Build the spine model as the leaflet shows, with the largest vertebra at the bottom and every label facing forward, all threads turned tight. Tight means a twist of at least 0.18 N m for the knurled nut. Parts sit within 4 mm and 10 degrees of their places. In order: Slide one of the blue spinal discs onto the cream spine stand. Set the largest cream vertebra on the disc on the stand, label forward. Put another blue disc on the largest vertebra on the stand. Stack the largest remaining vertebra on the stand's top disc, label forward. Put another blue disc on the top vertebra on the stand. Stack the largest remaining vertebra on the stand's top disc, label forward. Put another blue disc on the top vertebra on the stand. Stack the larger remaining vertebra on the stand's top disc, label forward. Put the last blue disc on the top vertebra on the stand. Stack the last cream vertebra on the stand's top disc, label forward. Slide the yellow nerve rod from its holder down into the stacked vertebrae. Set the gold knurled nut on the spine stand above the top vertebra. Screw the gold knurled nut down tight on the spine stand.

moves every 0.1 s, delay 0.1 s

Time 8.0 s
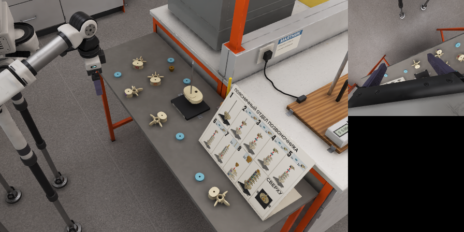C550 R435714464500600500467500595110e369680409

hold
B501498502
B505492507
B510484515
B516476522
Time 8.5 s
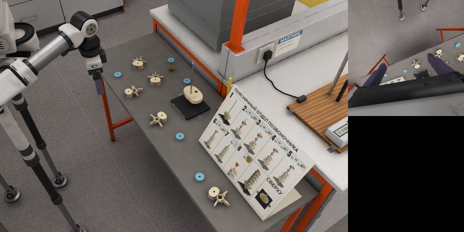C550 R438713465500600500466500594110e373680408

B520469527
B523465531
B524462535
B525461536
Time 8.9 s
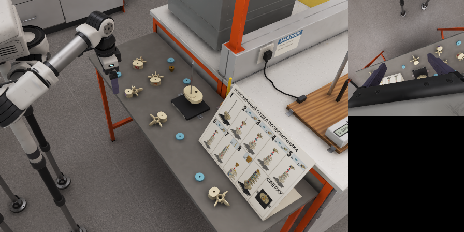C550 R450714466500600500459500591110e387680405

B525462535
B524465533
B521469529
B516474523
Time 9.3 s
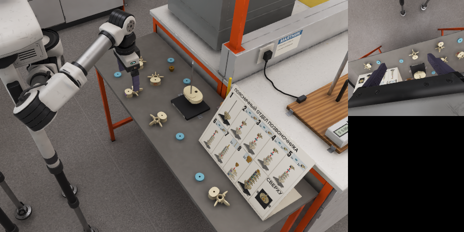C550 R465714469500600500450500586110e409680402

B511481517
B506490510
hold
hold
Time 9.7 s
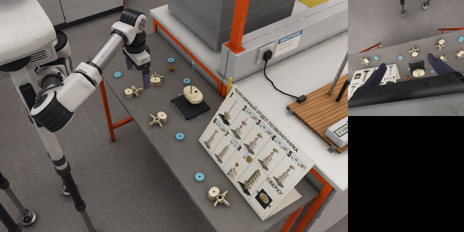C550 R471714471500600500446500584110e421680401

hold
hold
hold
hold
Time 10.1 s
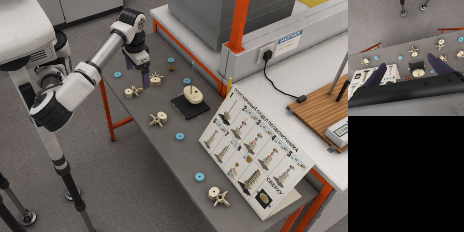C550 R471714471500600500446500584110e420680401

hold
R506511500500513500460
R512522500500526500460
R516528500500534500460e499491503
R518529499500537500500e500489504
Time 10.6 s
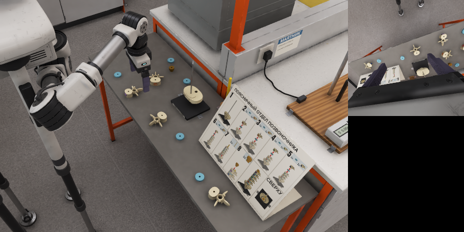C550 R473718471500600500462500593110e420680401

R518530499500538500500e503490505
R518531500500537499460e509503501
R518531500500537499470e514513499
R518531500500538499500e514511500
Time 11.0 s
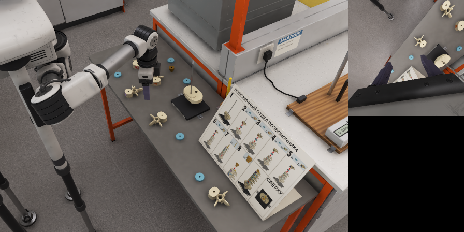C550 R481731471499600500515501599070e422677403

R518531500500538499500e512503503
R517530500500538499500e512499505
R518530499500538500500e513500505
R518531500500538500500e515500506
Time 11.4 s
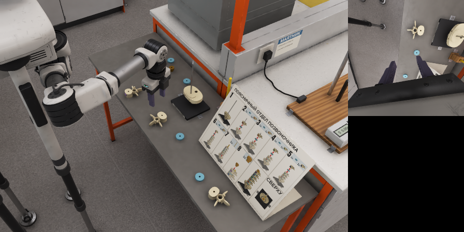C550 R488744471500600500565500576055e428680404

R518531500500538499500
R518530500500538499500
R517530500500538499500
R518531499500538500500
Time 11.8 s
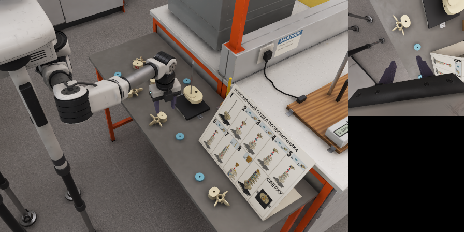C550 R496757471500600500595500531055e435680407

R518531499500538499500
R517531500500538499500
R517530500500537499500
R518530500500538500500
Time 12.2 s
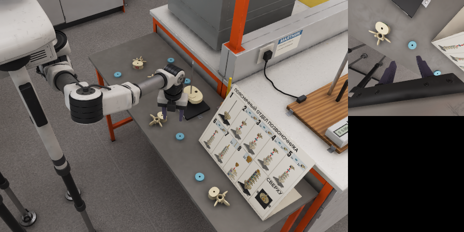C550 R503770471500600500597500476055e443684410

R515531500500538500500
R511531500500536499500
R507526500500530499500
R503520500500522500500
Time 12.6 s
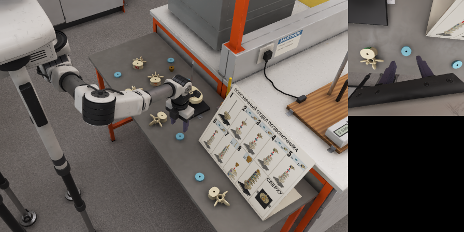C550 R509783471500600500571500430055e450690413

R501511500500512500500
hold
hold
hold
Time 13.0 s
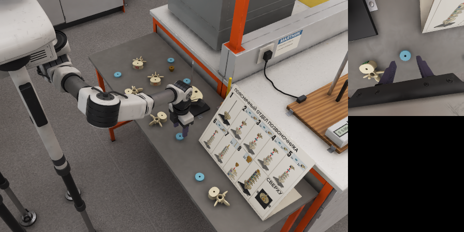C550 R510789471499600500555500416055e452693414

hold
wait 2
R500513501
R501525502
R501528502
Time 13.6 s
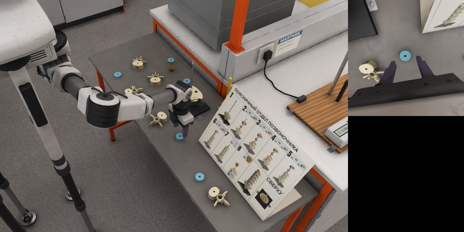C550 R510790471500600500555500416055e452694414

R500521501
R500512501
R500506500
hold
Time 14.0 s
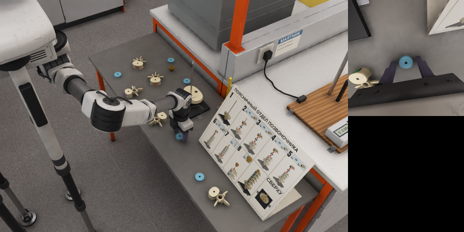C550 R510799471500600500555500416055e454699415

hold
R500500500500500500497
hold
hold
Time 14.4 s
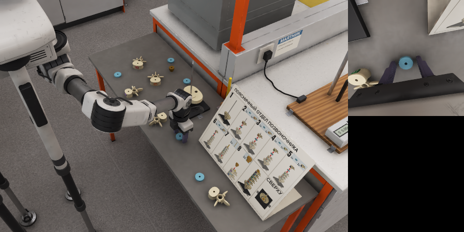C550 R511800471500600500555500416055e454700415

R500500500500500500497
hold
R500499500500500500497
hold
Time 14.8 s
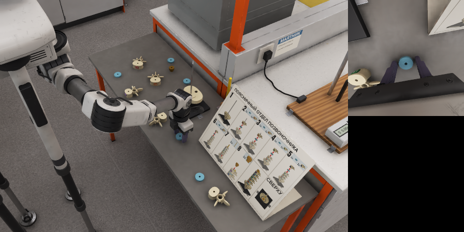C550 R511800471500600500555500416045e454700415

R500500500500500500497
hold
R500500500500500500497
hold
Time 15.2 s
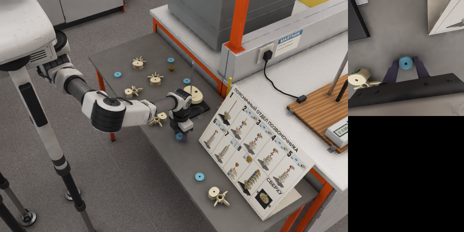C550 R511800471500600500555500416039e454700415

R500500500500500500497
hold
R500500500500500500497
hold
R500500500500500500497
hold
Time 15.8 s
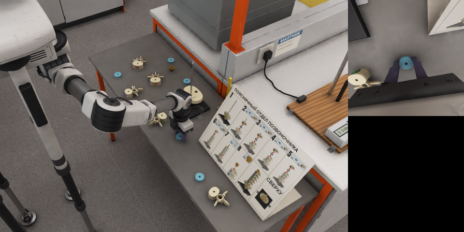C550 R511800471500600500555500416036e454700415

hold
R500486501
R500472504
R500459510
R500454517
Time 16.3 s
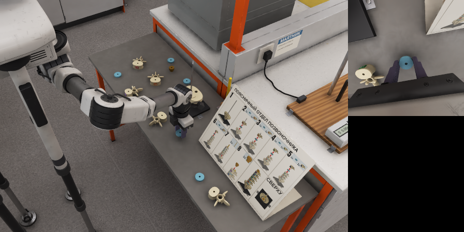C550 R511792472500600500555500416036e454696415

R501454525e503478508
R501456531
R501457533
R501457533
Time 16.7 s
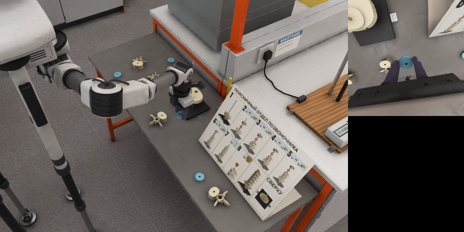C550 R511773483500600500555500416036e454687418

R501458533e510490514
R501458533e511498512
R501458533e512496515
R502458533e515499517
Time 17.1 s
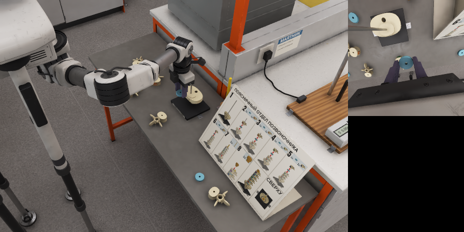C550 R511755497500600500555500416036e459681424

R502458534e515497519
R501459533e514492522
R501461530e514496521
R501466526e513500518
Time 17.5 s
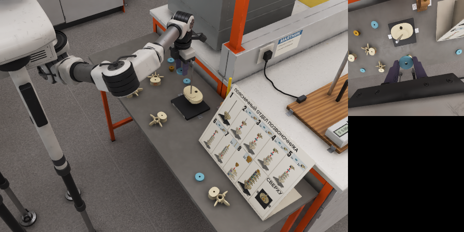C550 R511737511500600500555500416036e464679433

R501478519
R500487511
R500494504
hold
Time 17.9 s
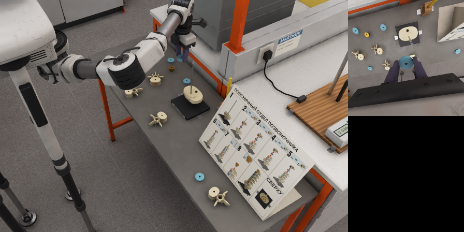C550 R511729518500600500555500416036e468678439

hold
R500501500
hold
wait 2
R514501500500501500496
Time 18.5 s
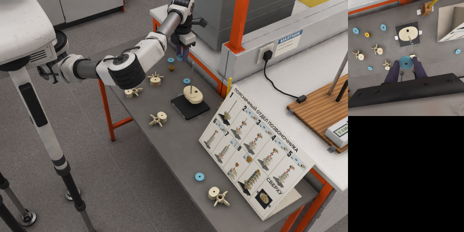C550 R511729518500600500555500416036e468678439

R528503501500502500509
R530505501500502500500
R523506501
R513507500
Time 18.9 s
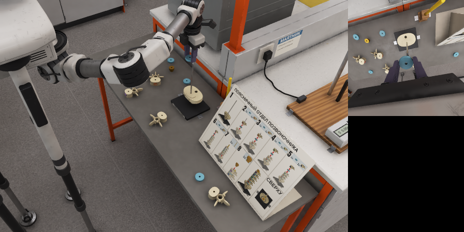C550 R521730518499600500553500415036e471679443

R505508500
R501509500
R500509500
R500506500
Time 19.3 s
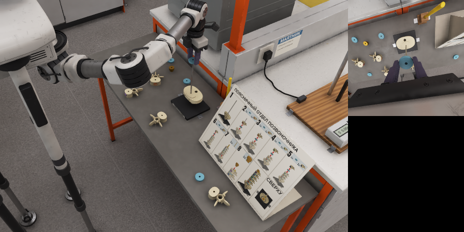C550 R523733518500600500553500415036e473681445

hold
hold
R499506500502500496500
R499511500505500492500
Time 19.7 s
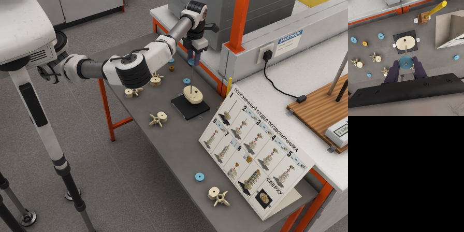C550 R523735518500600500553500415036e473682444

R500511500508500488500
R501509500509501486500
R500508500510500484500
R500508500510500484500
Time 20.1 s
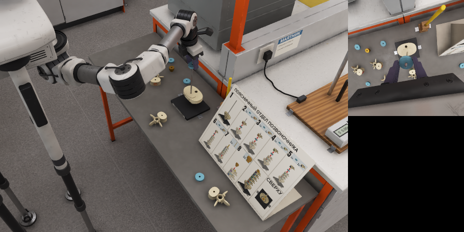C550 R523739518518598511552500415036e468684435

R500508500510500484500
R500509500510500484500
R499509500510500484500
R499509500510500485500
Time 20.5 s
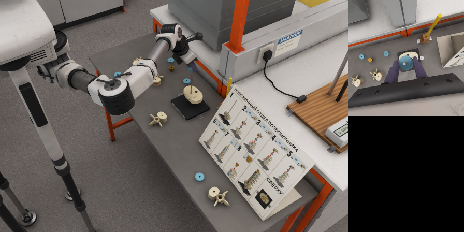C550 R524742518541587525552500415036e461689424

R499509500510499485500
R499511500509499485500
R499524500506500490500
R498538500503500495500
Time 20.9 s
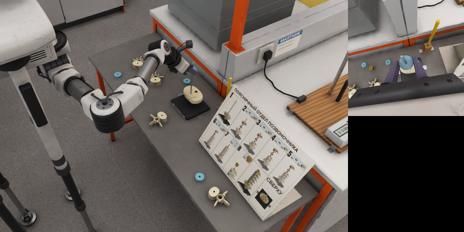C550 R524747518559572537553500415036e454699415

R499549500
R499554500500500501500
R499550500499500503500
R500541500
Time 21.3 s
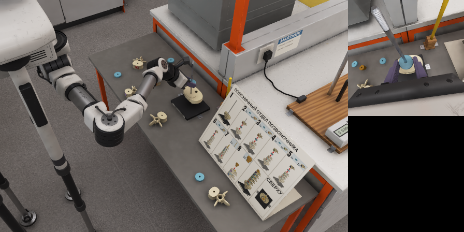C550 R523767518560570538553500415036e453715413

R500528500499500501500
R500517500499500501500
R500508500
R500504500500500500512
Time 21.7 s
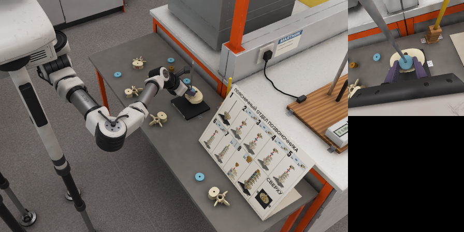C550 R523777518559572537553500415036e453723415

hold
hold
hold
R500500500
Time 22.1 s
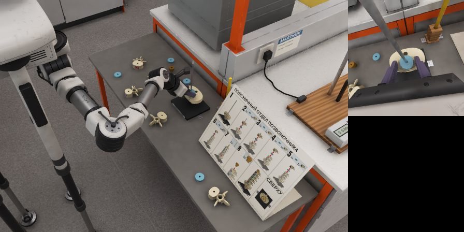C550 R523777518559572537553500415048e453723415

hold
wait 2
R491491495e495490495
R481481489499500501500
R469475483498497503500
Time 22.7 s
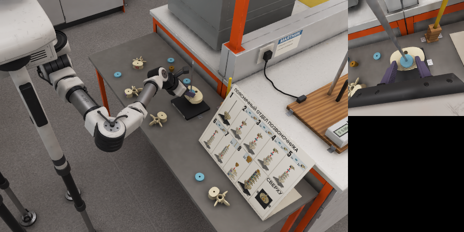C550 R520774516559572537553500415048e451719412

R462477485497493505524
R461487506495489508500
R464499530493487509500e524472517
R467506544492487509500
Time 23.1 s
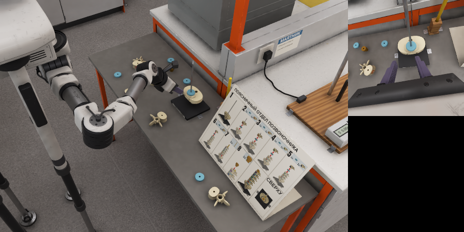C550 R506768516548578539562500422048e446710408

R469508546492488509500
R469508547492488509500
R470508547492488508500
R470508546491488507500
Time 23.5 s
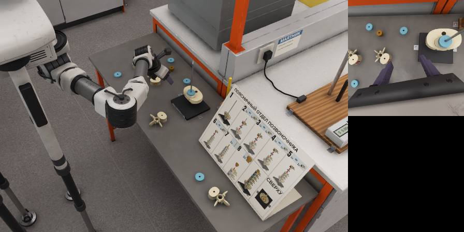C550 R492771535532588536575500434072e463704423

R470508546491487507500
R470508546491487507500
R471508545491488506500
R471507545491488505500
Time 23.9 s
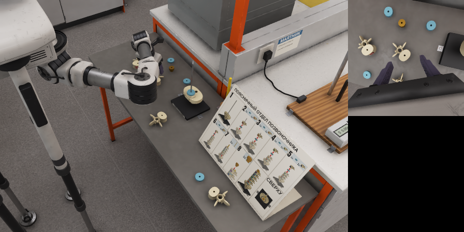C550 R480774554517595528586500448072e478702446

R471507545490488505500
R471507545490488505500
R471507544490488505500
R472509543490488504500
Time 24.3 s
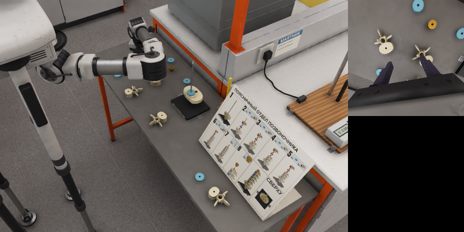C550 R468777572506599516593500464072e486702474

R474512540490488503500
R482517527491489502500
R491520513493492502500
R497514504496496501500
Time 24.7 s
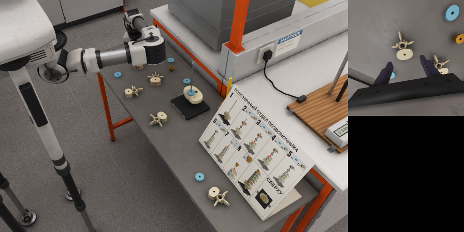C550 R458783586500600502598500480072e485705500

R499506501
hold
hold
hold
hold
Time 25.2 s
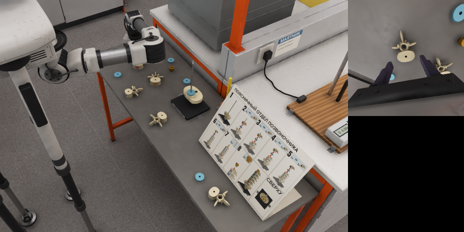C550 R458786587500600500598500482072e484707503

hold
R500510500500501500500
R500521500500502500500
R500525500500502500500
R500522501
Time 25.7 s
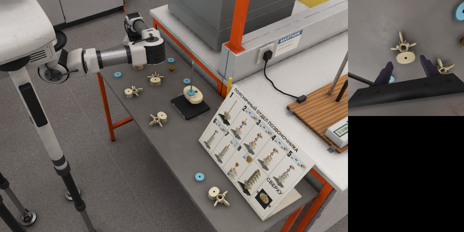C550 R458790587500600500598500481072e484709504

R500518500
R500515500
R500510500
R500505500
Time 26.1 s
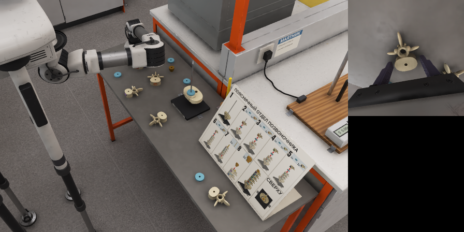C550 R458798587500600500598500480072e484713505

hold
hold
R500500500500501500497
hold
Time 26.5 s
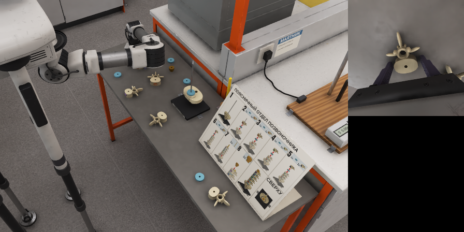C550 R458799587500600500598500480072e484714505

R500499500500500500500
hold
R500500500500500500497
hold
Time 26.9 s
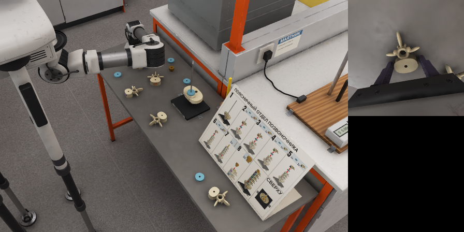C550 R458799587500600500598500479066e484714505

R500500500500500500497
hold
R500500500500500500497
hold
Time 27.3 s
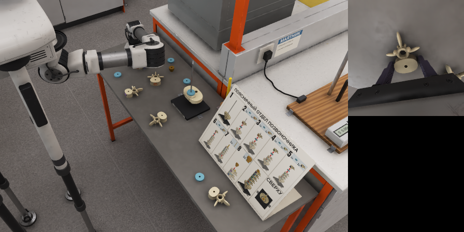C550 R458799587500600500598500479060e484714505

R500500500500500500497
hold
R500500500500500500497
hold
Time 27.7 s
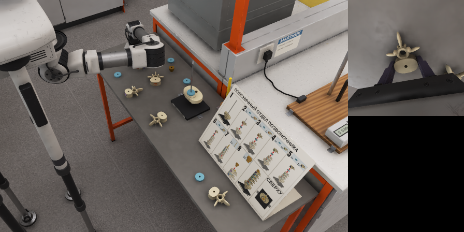C550 R458799587500600500598500479054e484714505

R500500500500500500497
hold
R500500500500500500497
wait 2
R501485499500503500500
R503470496500506500500
R509458489500509500500
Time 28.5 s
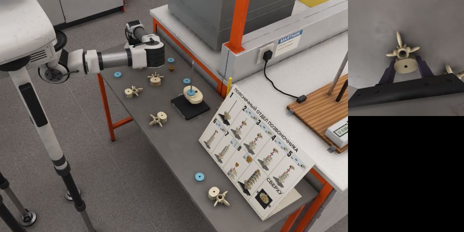C550 R458798587500600500597500478054e484713505

R514455481500510500500
R519456474500511500500
R522459470500511500500
R524461468500511500500
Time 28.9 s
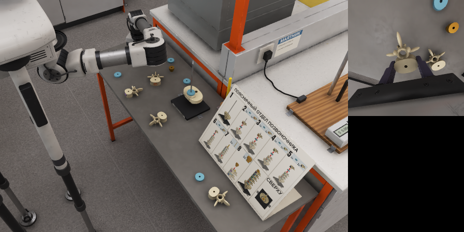C550 R463779580500600500593500464054e485702494

R524461468500510500500
R524461468499510500500
R524461468499511500500
R524461468500511501500
